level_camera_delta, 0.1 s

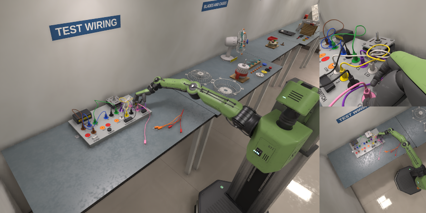R -75 903 1168, -17 77 -62, -95 3 31, 15, tips 15 26 124, 15 69 125, 6 43 73, -10 40 66. Base. Camera 957, 5 61 79, 100 -9 0

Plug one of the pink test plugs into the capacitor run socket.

R502483511500501501502t499497500i499499500m500500501r500500501 B500500500
